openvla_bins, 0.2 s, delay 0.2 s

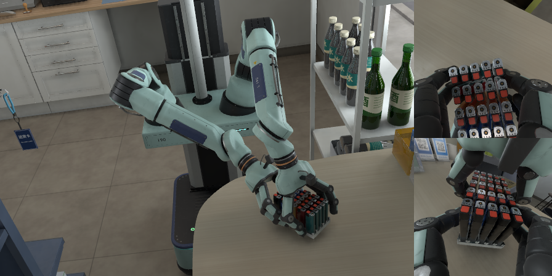R 250 201 1189, 65 64 -41, -72 35 -60, 80, tips 0 -48 176, 15 61 178, -15 47 179. L 289 222 1144, 43 87 23, -78 49 -38, 79, tips 0 47 177, 15 -61 178, -15 -48 179. Camera 1772, -13 -81 -57

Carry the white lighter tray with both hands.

138 116 134 124 107 115 109 128 128 128 128 128 128 128 128 128 142 113 138 125 108 114 107 128 128 128 128 128 128 128 128 128
